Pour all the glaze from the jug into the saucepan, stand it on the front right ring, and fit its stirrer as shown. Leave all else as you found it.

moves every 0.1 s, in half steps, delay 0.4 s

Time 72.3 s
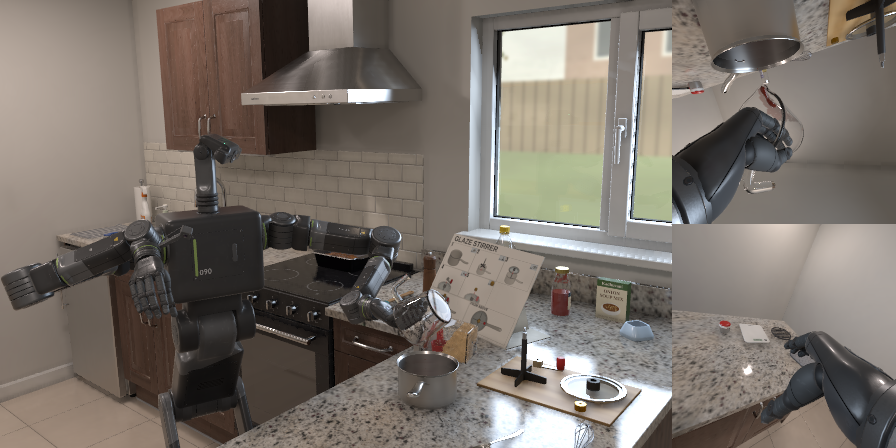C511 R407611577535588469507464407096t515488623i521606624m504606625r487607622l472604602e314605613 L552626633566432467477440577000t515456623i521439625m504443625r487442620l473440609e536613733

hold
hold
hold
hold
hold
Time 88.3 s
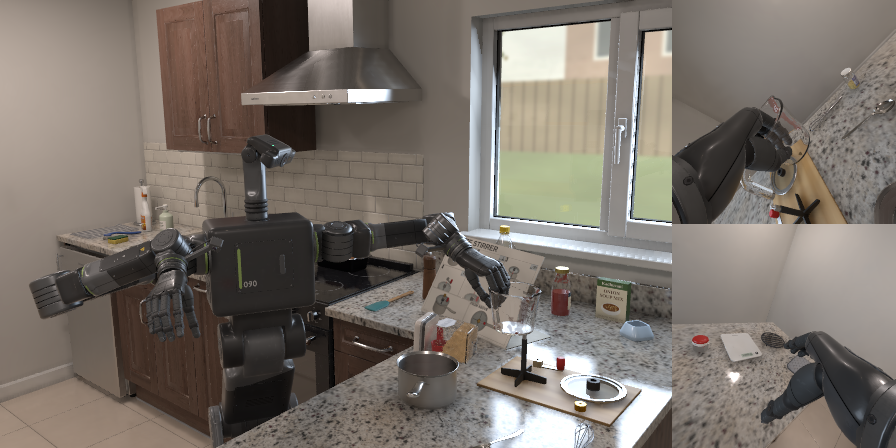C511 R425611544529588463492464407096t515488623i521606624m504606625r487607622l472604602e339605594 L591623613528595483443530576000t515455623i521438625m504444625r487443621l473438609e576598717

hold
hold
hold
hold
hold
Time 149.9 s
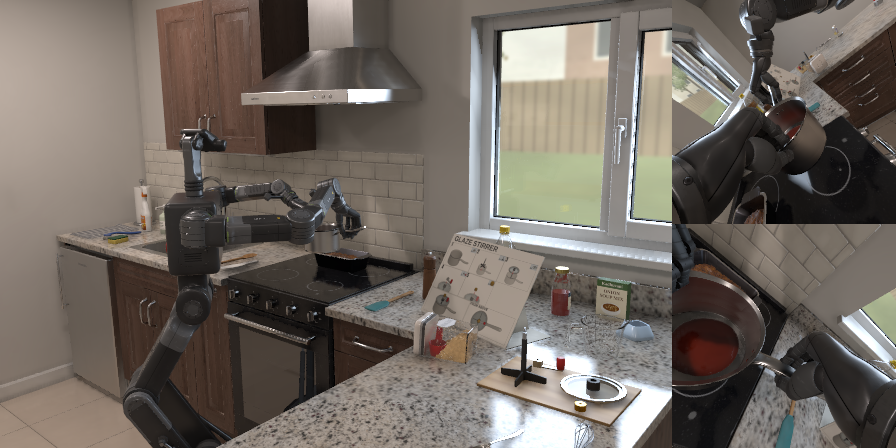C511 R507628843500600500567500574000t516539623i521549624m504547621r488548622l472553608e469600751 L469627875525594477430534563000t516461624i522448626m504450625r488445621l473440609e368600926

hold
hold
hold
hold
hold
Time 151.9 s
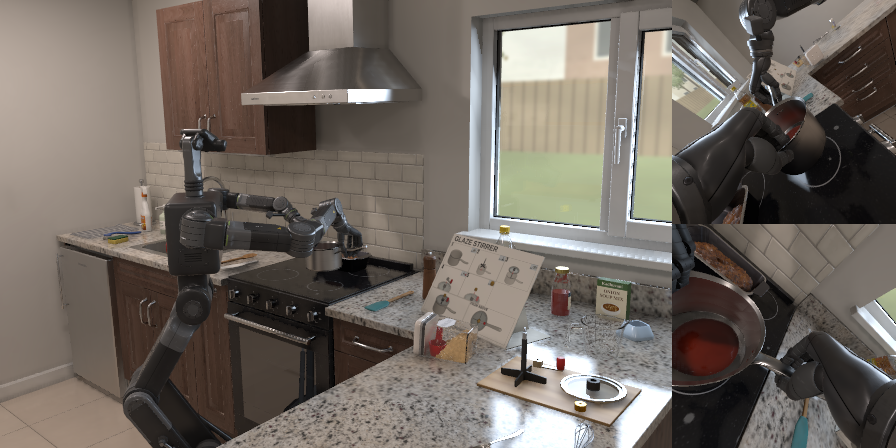C511 R508649842500600500567500574000t515539623i521549624m504547621r488548622l472553608e468612749 L470648874525594477430534563000t516461624i522448626m504450625r488445621l473440609e370603926

R498522496 L498520498
R498520496 L498520496
R498518498 L498518496
R498510498 L498510498
R498502498
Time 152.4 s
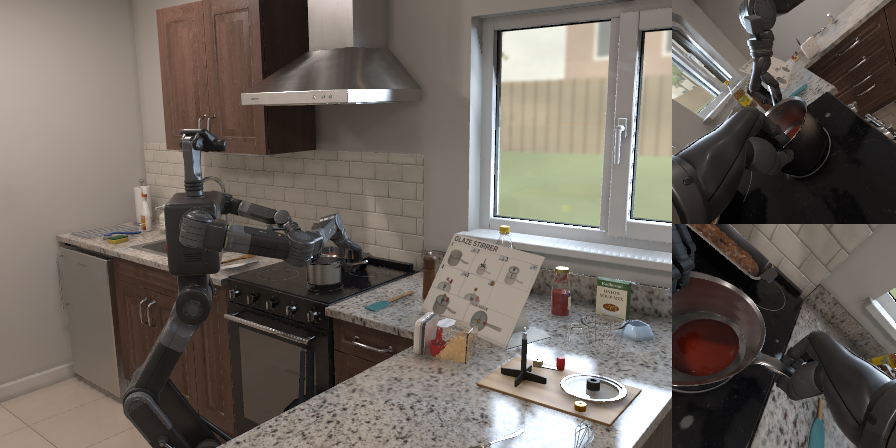C511 R508662842500600500567500574000t515539623i521549624m504547621r488548622l472552608e467619749 L470661875525594477430534563000t516461624i522448626m504450625r488445621l473440609e371606926

hold
hold
hold
hold
hold
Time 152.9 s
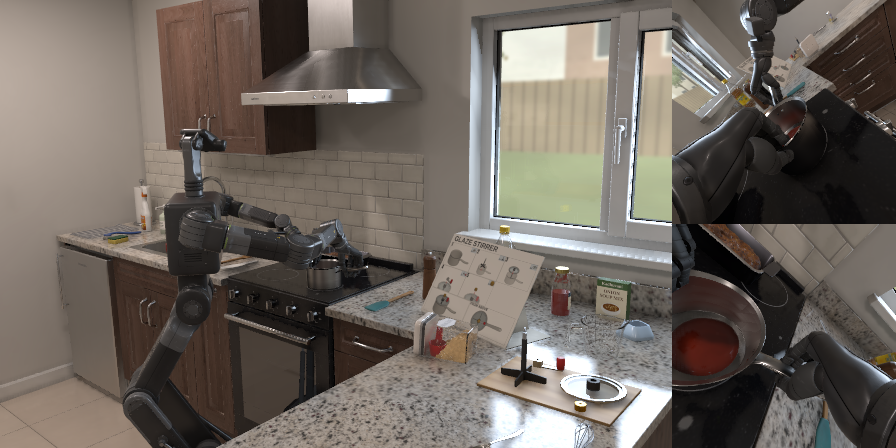C511 R509666842500600500567500574000t515540623i521549624m504547621r488548622l472553608e466621749 L470665874526594477430534563000t516461624i522448626m504450625r488445621l473440609e372608926

hold
hold
hold
hold
hold
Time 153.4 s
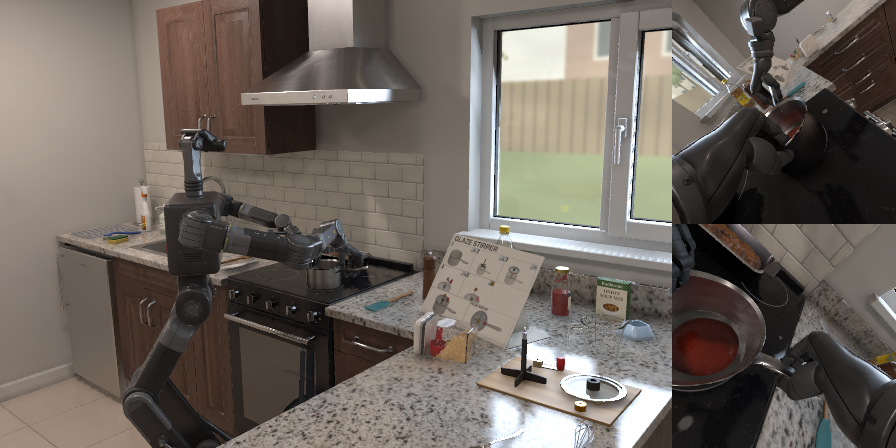C511 R509666842500600500567500574000t515540623i521549624m504547621r488548622l472553608e466621749 L470665874525594477430534563000t516461624i522448626m504450625r488445621l473440609e372608926

hold
hold
hold
hold
hold
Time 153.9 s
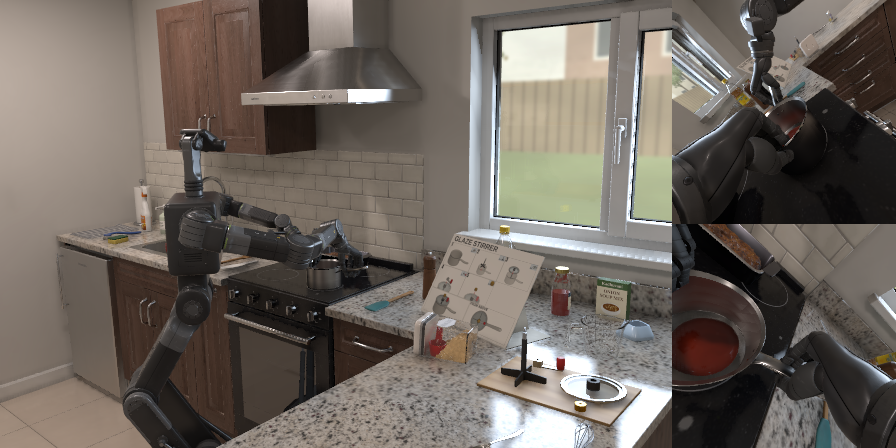C511 R509666842500600500567500574000t515540623i521549624m504547621r488548622l472553608e466621749 L470665874525594477430534563000t516461624i522448626m504450625r488445621l473440609e372608926

hold
hold
hold
hold
hold
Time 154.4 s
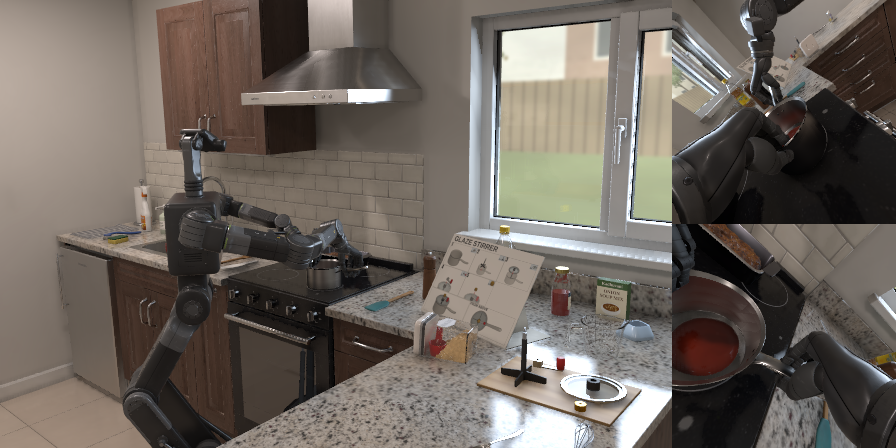C511 R509666842500600500567500574000t515540623i521549624m504547621r488548622l472553608e466621749 L470665874525594477430534563000t516461624i522448626m504450625r488445621l473440609e372608926

hold
hold
hold
Rt503522491i498480489 Lt500472487
R498498498t501511496i499489495l501499500 Lt500486495i498510496m501504498r500502499l500501500
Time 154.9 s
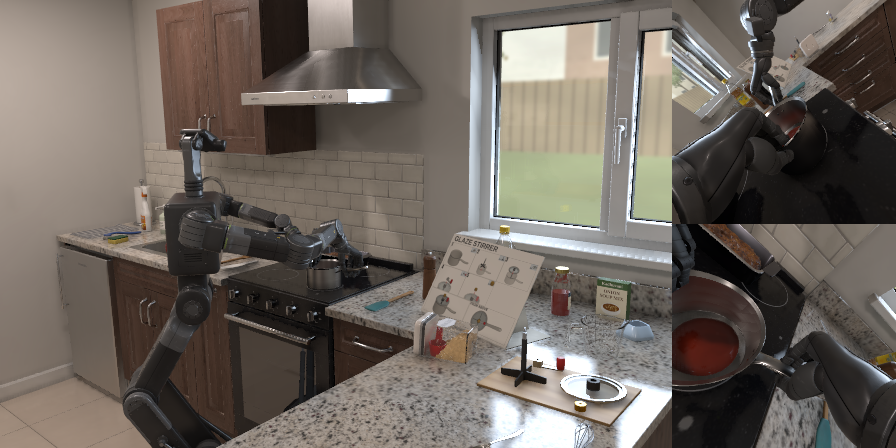C511 R509666842500600500567500574000t515540623i521549624m504547621r488548622l472553608e466621749 L470665874525594477430534563000t516461624i522448626m504450625r488445621l473440609e372608926

Rt500499500i500499500l500501500 Lt500501500i500499500m500499500r500499500l500499500
Ri500501500m500501500r500501500
Rt500499500m500503501r500502500l499502500 Lt500501500i501499500m500499500r500499500l500498500
Rt500499499i500501499m500504500r500503500l500502500 L496502498t500502500i500499500m500498500r500498500l499498500
Rt500498499i500502499m500504500r500504500l500502500 Lt500503500i500497500m500497500r500497500l499497500
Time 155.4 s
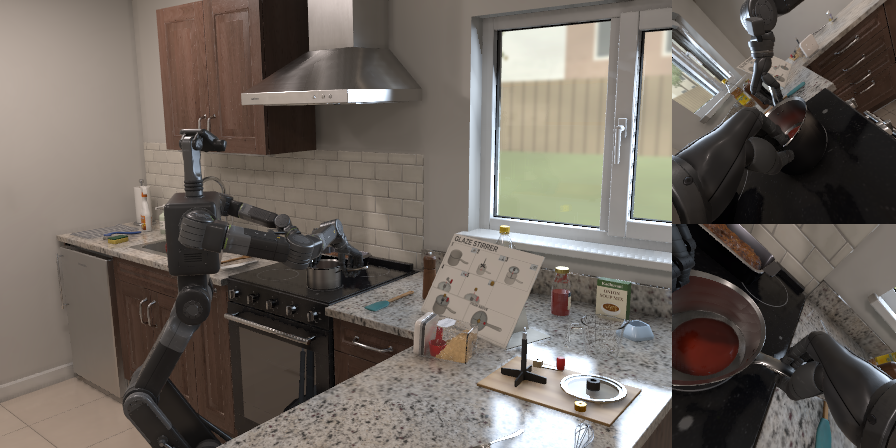C511 R509666842500600500567500574000t515539623i522550624m504547621r488548622l472553608e466621749 L470665874525594477430534563000t516461624i521447626m504450626r488444621l473439609e372608926

Rt500490500i500513500m499513502r500510500l500512500 Lt500509499i500492498m500488499r500492500l500495500
Rt500481501i500519501m500514503r500520500l500514501 Lt499513500i499483499m500488499r500487500l499488500
Ri500519501m500518503l500517501 Li499486499m500488499r500490500l500484500
Rt500491501i500512501m500515502r500510500l500512501 Lt500505500i499492500m500492500r500494500l499491500
Rt500498501r500508500l501508500 Lt500501500i500499500r500499500l500499500
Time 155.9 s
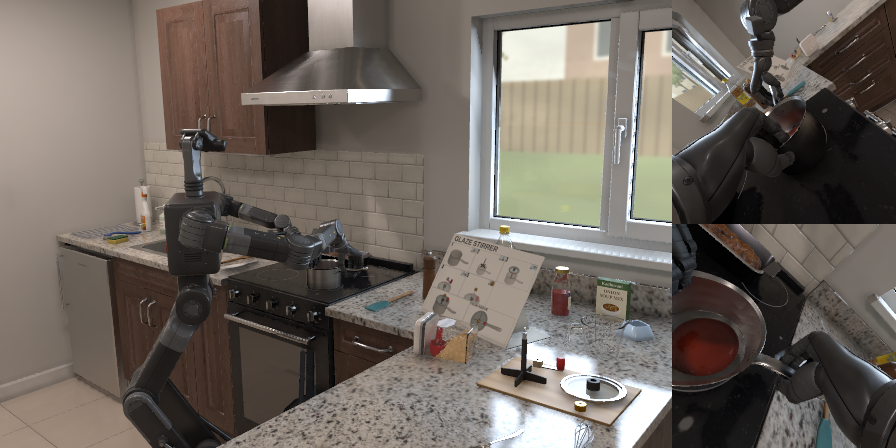C511 R508667842500600500567500574002t515535622i521553624m504551621r488552622l471556608e466621749 L470666874525594477430534563005t516465624i522444626m504446626r488441621l473435609e372608926

Ll500505500
Ll500505500
Ll500504500
hold
hold
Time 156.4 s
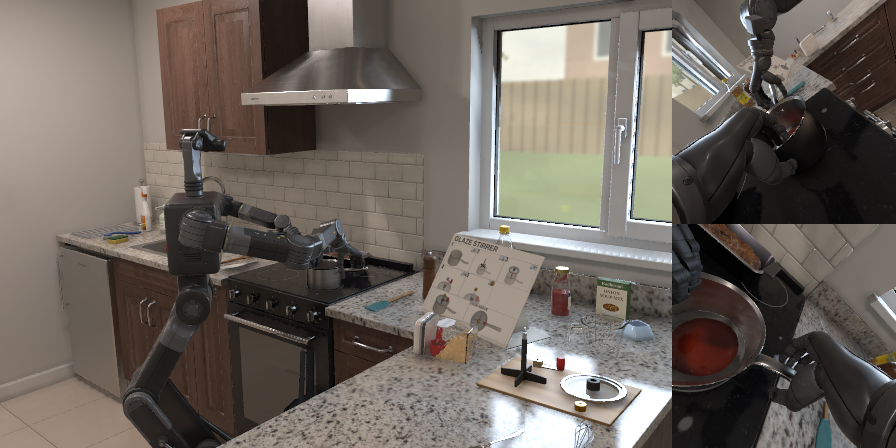C511 R509666842500600500567500574042t515518624i522575625m504574625r488573622l472577610e466621749 L470666874525594477430534563031t515476624i521429625m504431625r488429621l472422609e372608926

hold
R498496498
R498480498 L498484496
R498454498 L498464496
R498430498 L498448498
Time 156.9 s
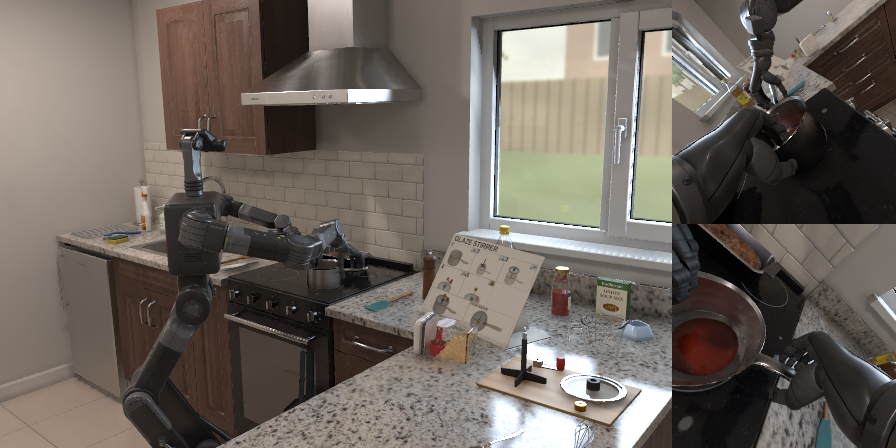C511 R509666842500600500567500574042t515518625i522575625m504575625r487576622l472578609e466621749 L470666874525594477430534563031t515476624i521430625m504430625r488429621l473427609e372608926

R498412496 L498438498
R502398494e510442503 L494430492500498500500
R506384492500502500500 L489420485500496500500
R509382490502504498500 L481416479498492500500
R509382488502504498500 L475414473496488500500
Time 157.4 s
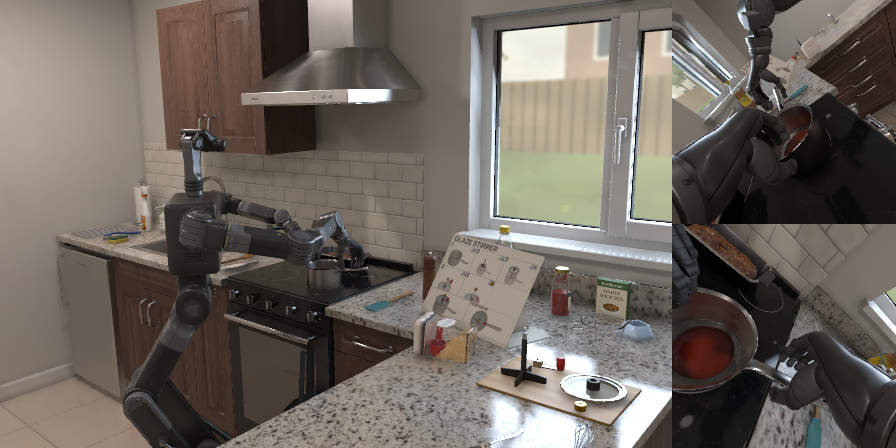C511 R509657842500600500567500574042t515518625i522575625m504575625r487576622l472578609e467618749 L470658874525594477430534563031t515476624i521430625m504430625r488429621l473427609e371606926

R511380489502504498500 L470414468496486500500
R511378489502504500500 L468414466496486500500
R509380490502504500500e491424516 L470416466496486502500
R511380489502504498500e487404511 L470416466494486502500
R511382489500506498500e477392511 L470418468494486500500
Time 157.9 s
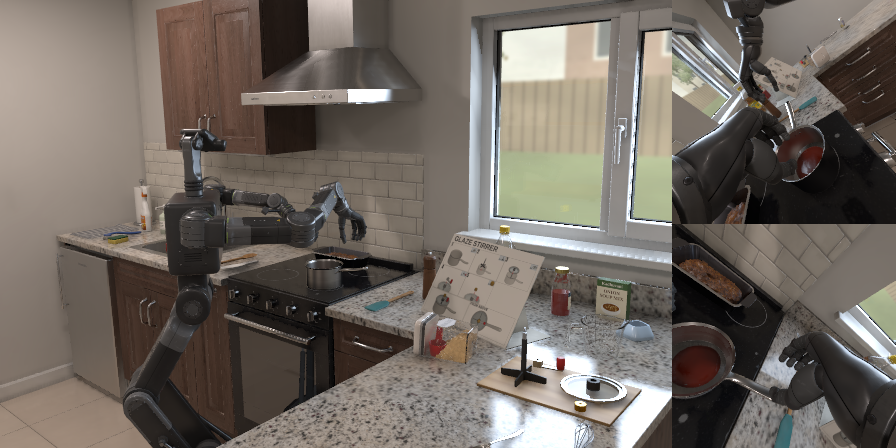C511 R511628841501600501569498572042t515518625i522575625m504575625r488576622l472578609e469603749 L466638870527594477426535557031t515476624i521430625m504430625r488429621l473427609e366598926

R511378489502506498500e469388516 L468414466496486500500
R509382488502504498500e462398528 L468418466496486500500
R513380489502504498500e450406537 L470416466496486500500
R509392488502504498500e450422545 L474424471496486500500
R507408488502504498500e451446549 L477438475496488502500
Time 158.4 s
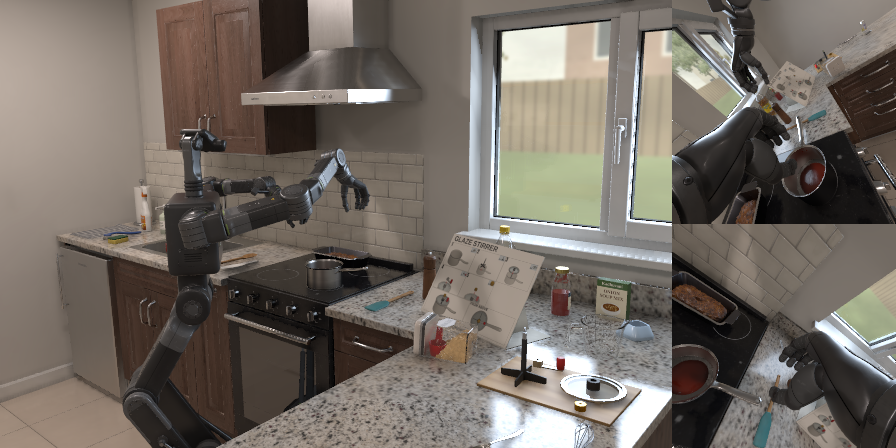C511 R514597838502600502572497570042t515518625i522575625m504575625r488576622l472578609e467581752 L458617863530593477419537546031t515476624i521430625m504430625r488429621l473427609e359591925

R507424486502504498500e453466558 L481448477496492502500
R503430478504508498500e462472542 L483448477498492500500e568532506
R496436460506512496500e489470479 L481442475498490500500e586526501
R489440441506516494500e510468426 L479438473498490500500
R486456425508518494500e522476397 L480438471498490502500
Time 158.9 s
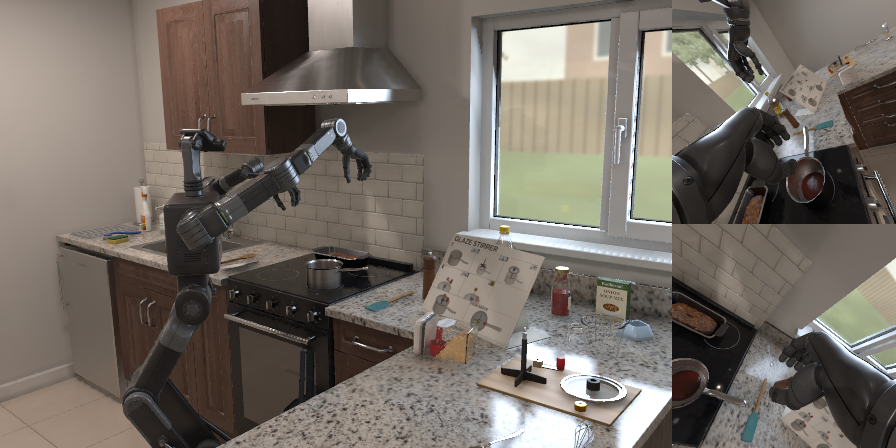C511 R517571836503600504574495567042t515518625i522575625m504575625r488576622l472578609e455559761 L451599856532592478414538535031t515476624i521430625m504430625r488429621l473427609e363594926

R478476419508520494500e522488385 L480440471498490502500
R474490417510522495500e516494381 L477440475498490500500
R467494410510524495500 L475434475496490500500
R461496398512528495500 L469426472496488500500
R458498386512530493500 L471424472496482502500e552414469
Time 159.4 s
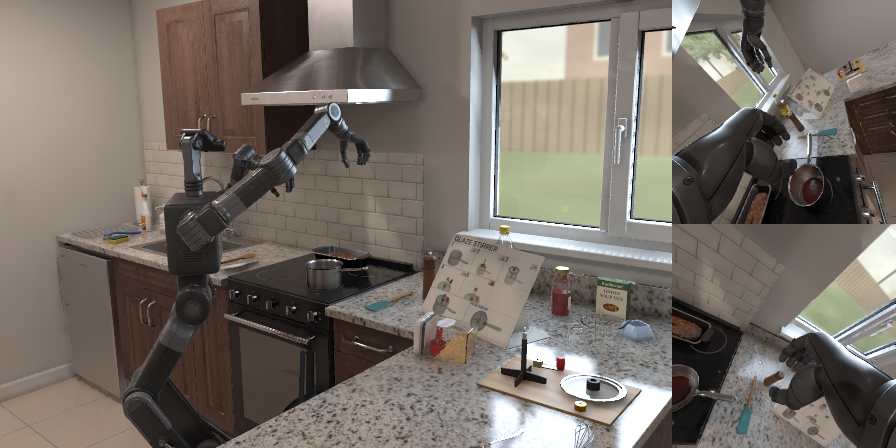C511 R515557824508599509582489557042t515518625i522575625m504575625r488576622l472578609e453552753 L446584851534592479412539526031t515476624i521430625m504430625r488429621l473427609e386599926

R458500380512530493500 L479428473496476502500e523406473
R458500380512530493500 L495450484494472500500e499428484
R460500384512532495500 L508476498492472500500e484456493
R462500388512532495500 L521504513492472500500e474482505
R462500390512530493500 L529520522492470500500e480496507
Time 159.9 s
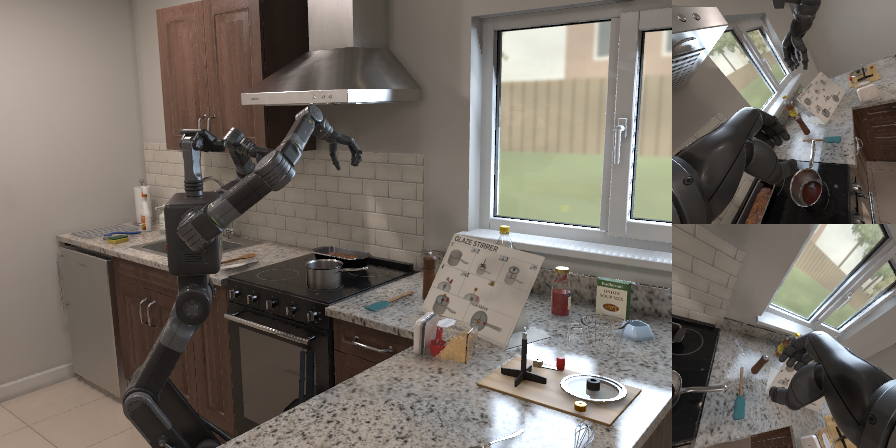C511 R507556799517597516591478534042t515518625i522575625m504575625r488576622l472578609e454551719 L441567845536591480409539513031t515476624i521430625m504430625r488429621l473427609e404585919

R458506392512530493500 L535530524492470500500
R452514391512530493500 L539536526490470499500
R445534405510528495500e446532423 L541538524492470500500
R436554422508524496500 L541540526492470500500e498512504
R431570446506520496500e449534441 L539538524494472500500e494504504
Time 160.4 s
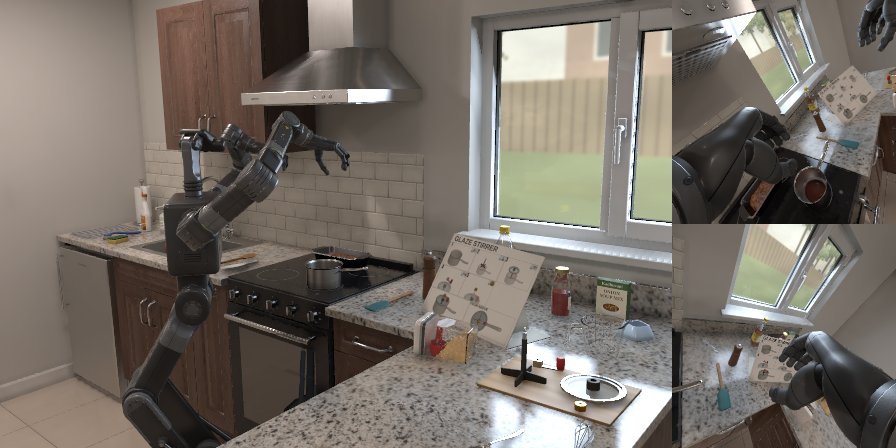C511 R498556770530593522595469505042t515518625i522575625m504575625r488576622l472578609e444555692 L445565847541590484409539486031t515476624i521430625m504430625r488429621l473427609e401574917

R432576466506516498500e458532454 L533532524494474500500e494500504
R441570479504512500500 L527526521494478500500
R455554486502508500500 L521520515496484500500
R474534491 L514512509498490500500
R492514496500502502500 L506504502
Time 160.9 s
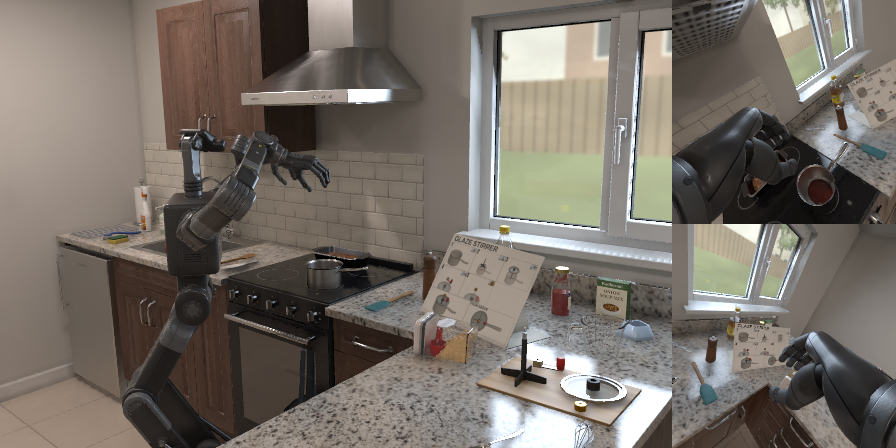C511 R482569750540589523591464481042t515518625i522575625m504575625r488576622l472578609e430564672 L455575853545589488416537461031t515476624i521430625m504430625r488429621l473427609e400577919

L502500500
hold
hold
hold
hold
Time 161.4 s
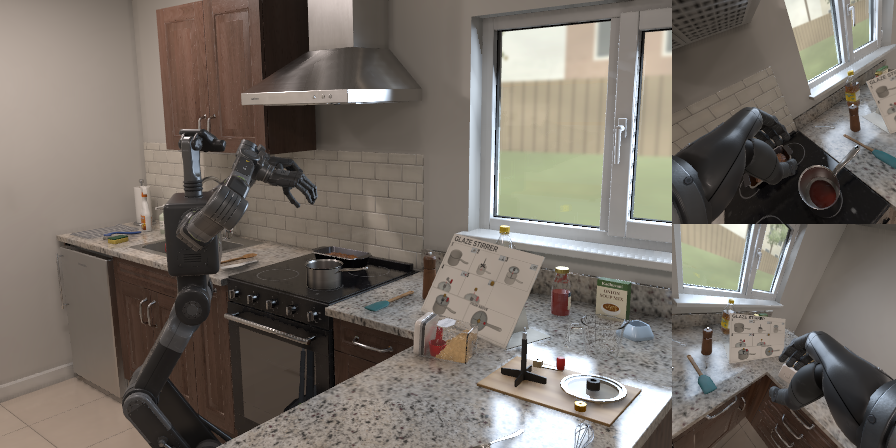C511 R474579747542588522590464475042t515518625i522575625m504575625r488576622l472578609e426569667 L459578856546588490420536451031t515476624i521430625m504430625r488429621l473427609e401578919

R500500502 L502500502
R502500504
hold
hold
hold
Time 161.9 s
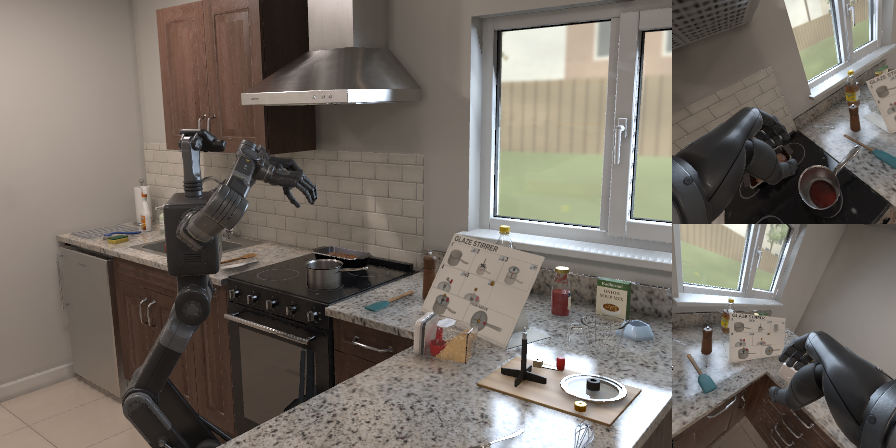C511 R474579747541588522590464475042t515518625i522575625m504575625r488576622l472578609e426569667 L459578856546588490420536451031t515476624i521430625m504430625r488429621l473427609e401578919

hold
hold
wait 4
B501499499
B504497496
B510492490
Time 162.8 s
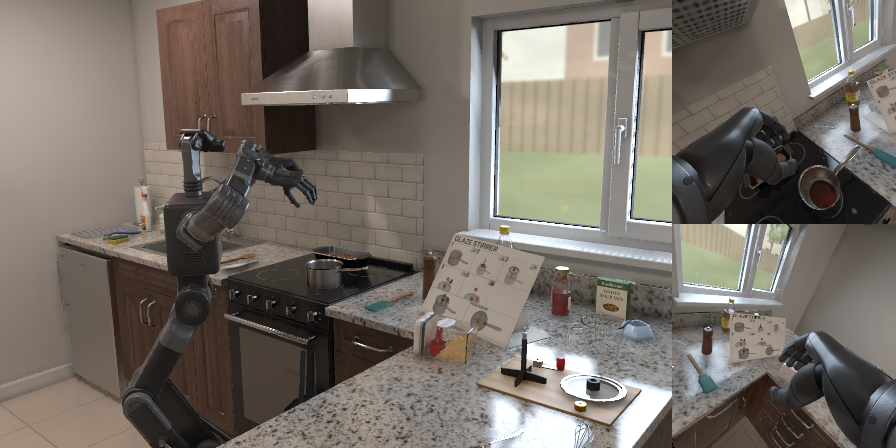C511 R475579747541588522590464475042t515518625i522575625m504575625r488576622l472578609e426569668 L459579856546588490420536451031t515476624i521430625m504430625r488429621l473427609e401578919

B517486483
B523480477
B528475471
B534469465
B539465460
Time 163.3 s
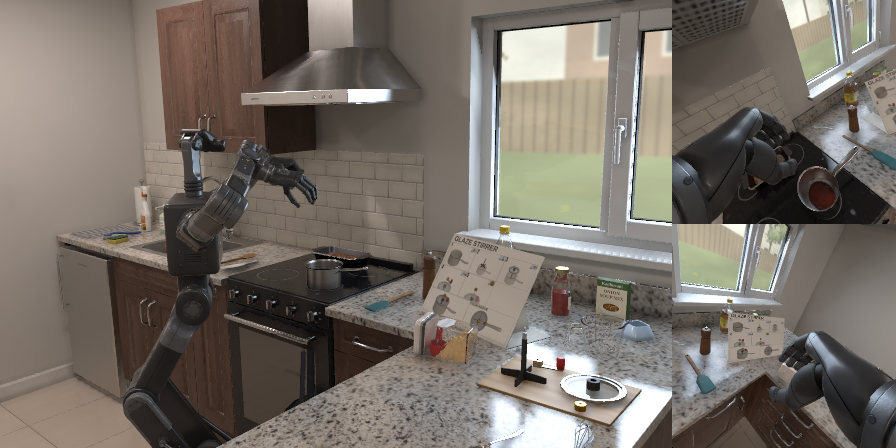C511 R475578746542588521590464474042t515518625i522575625m504575625r488576622l472578609e427569666 L461578855546588490420536452031t515476624i521430625m504430625r488429621l473427609e405578917

B543461455
B547458451
B550455448
R502500496 B552452445
B553450444
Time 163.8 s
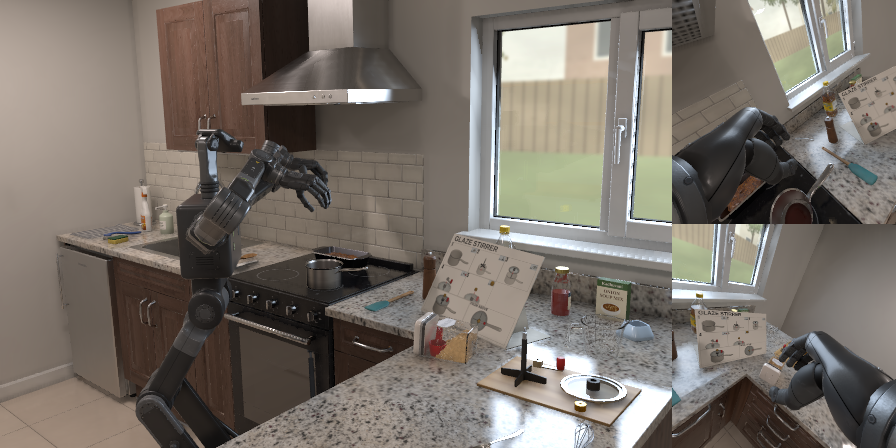C511 R488579722544588517586464464042t515518625i522575625m504575625r488576622l472578609e430569649 L486579832544588485415536462031t515476624i521430625m504430625r488429621l473427609e436578901

B554450444
B554450443
B553451444
L496498504 B552452445
B549455448
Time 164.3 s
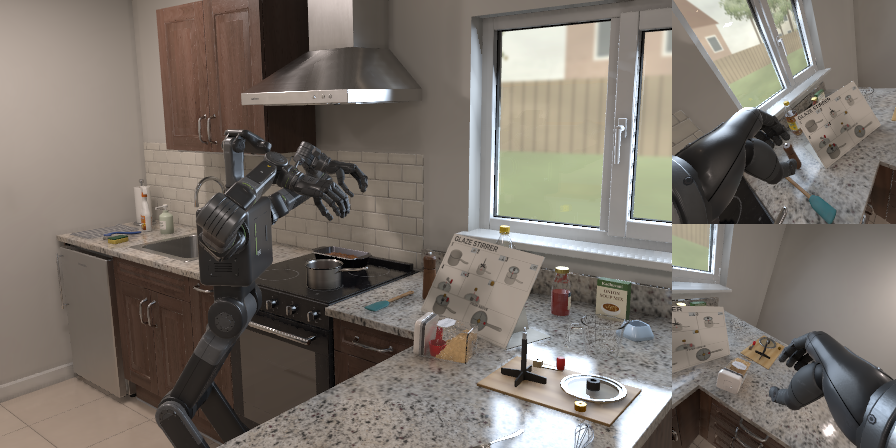C511 R501579682546588508578464448042t515518625i522575625m504575625r488576622l472578609e430569620 L521579790541588477409536479031t515476624i521430625m504430625r488429621l473427609e485578867

B547457450
B544460454
B539465460
B535469465
B529474470
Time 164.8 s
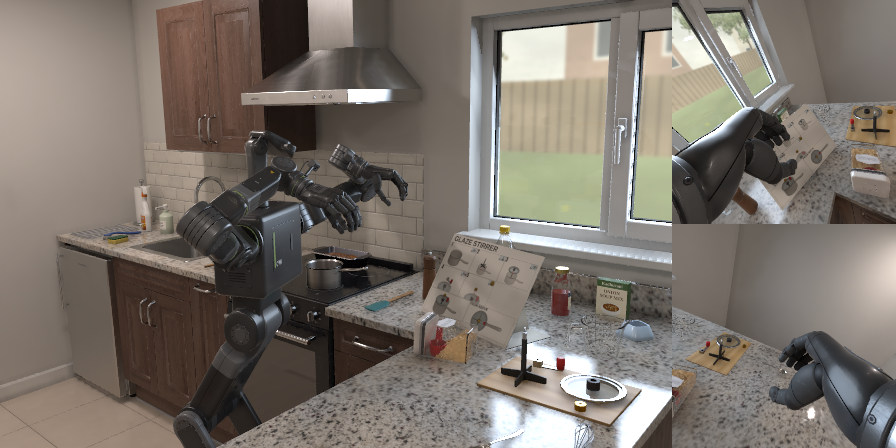C511 R507579636547588499566464434042t515518625i522575625m504575625r488576622l472578609e425569591 L548579738535588469407536497031t515476624i521430625m504430625r488429621l473427609e527578822

B523480476
B517485482
B511491489
hold
hold
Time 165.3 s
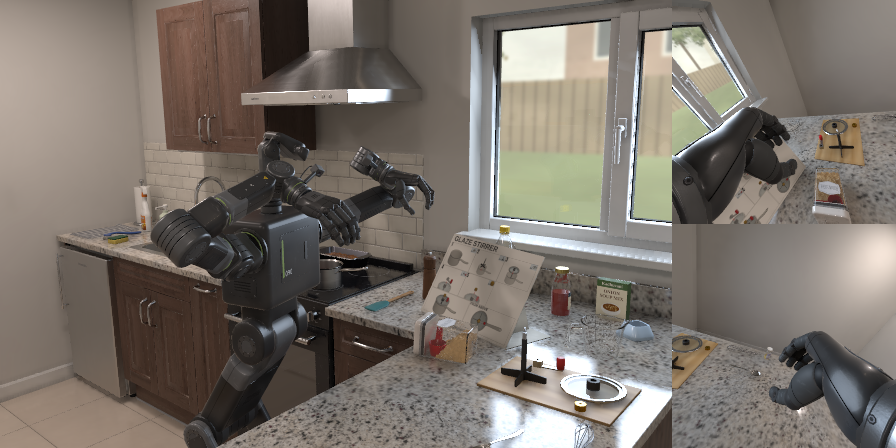C511 R505579603546588492556465425042t515518625i522575625m504575625r488576622l472578609e418569571 L560579698530589465407536511031t515476624i521430625m504430625r488429621l473427609e552578784

hold
hold
hold
hold
hold
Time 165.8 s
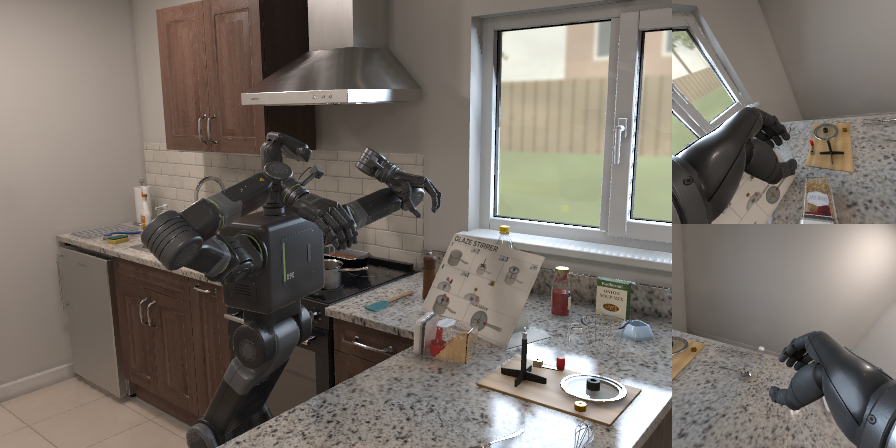C511 R504579595546588491553464423042t515518625i522575625m504575625r488576622l472578609e416569566 L562579689529588463408536514031t515476624i521430625m504430625r488429621l473427609e557578775

hold
hold
hold
hold
Lt500505501i500494502m500497501r500502500
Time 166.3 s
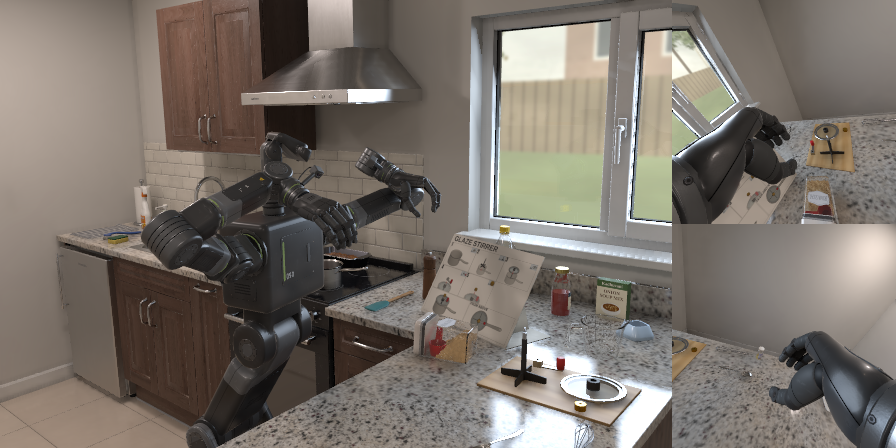C511 R504579596546588490553464423042t515518625i522575625m504575625r488576622l472578609e416569566 L562579689529588463408536514031t515476624i521430625m504430625r488429621l473427609e558578775

Lt500516502i501483502m501487502r501514493l501508498
Lt500527501i502472500m502475502r501526476l505526487
Lt501527499i502472497m502471500r502527456l507533469
Lt500521497m502477498r499515455l505523461
Lr501504474l501508466
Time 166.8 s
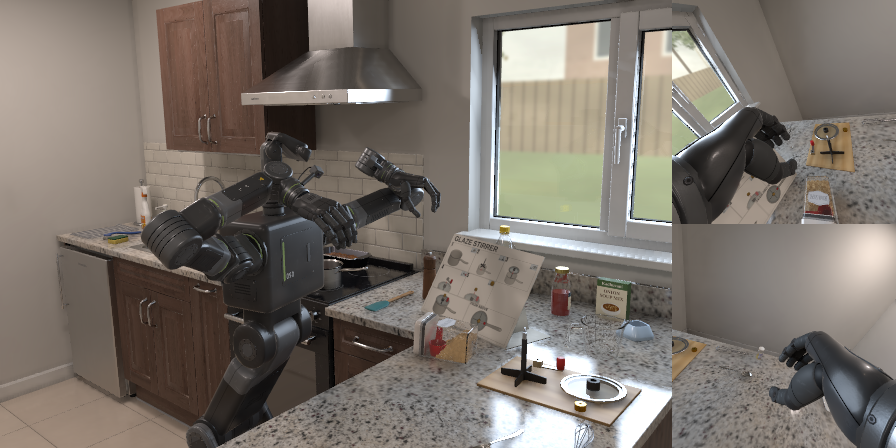C511 R504579596546588490553464423042t515518625i522575625m504575625r488576622l472578609e416569566 L562579689529588463408536514033t515477624i521428626m504430625r488430621l473427609e558578775

Lr501499490l501501484
Lr501499497
Lr501500498l501500498
Lr500500498
hold
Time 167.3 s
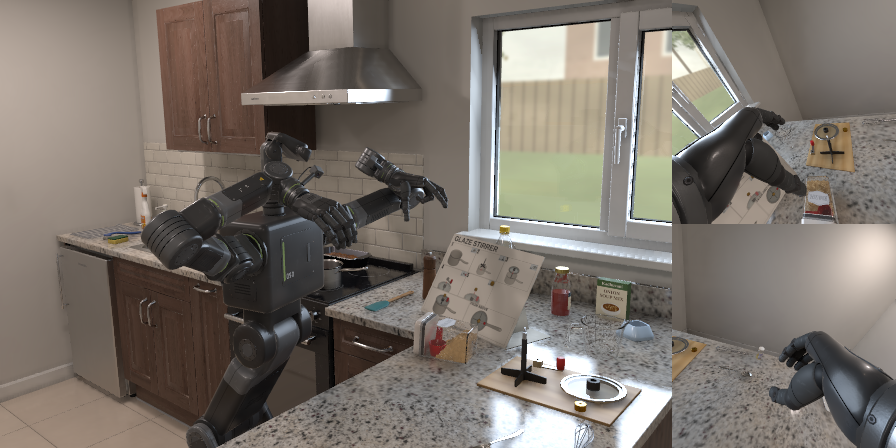C511 R504579596546588490553464423042t515518625i522575625m504575625r488576622l472578609e416569566 L562579689529588463408536514096t515510624i524395624m506395626r489460570l479462568e558578775

hold
Ll500499499
Rt500497500i500504501m500502500r500499499
Rt500489501i500514502m501509502r500489496l501495499
Rt500478501i501520501m502520502r501473480l504478492
Rt500474498i502525498m502526500r502468460l507462473
Rt500481497m502522498r502479455l505469457
Rr501491470l502486461
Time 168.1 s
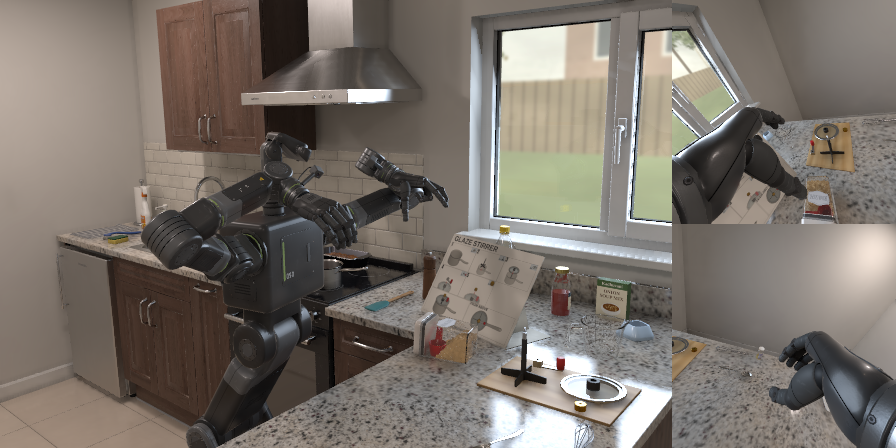C511 R504579596546588490553464423043t515518625i522576626m504575625r488576622l472578609e416569566 L562579689529588463408536514096t515512623i524395624m506394625r490460566l479461560e558578775

Rr501498489l500499481
Rm500501500r500500498l501500496
Rr500501495l500500497
Rr500501496l500501497
hold
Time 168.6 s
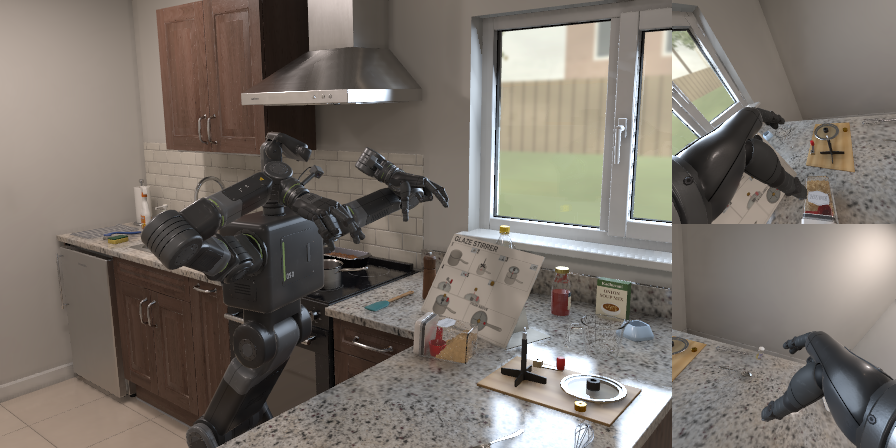C511 R504579596546588490553464423096t515489623i523605625m506605625r490540573l479538567e416569566 L562579689529588463408536514096t515512623i524395624m506394625r490460566l479461560e558578775

Rr500500499l500500499
hold
hold
hold
hold
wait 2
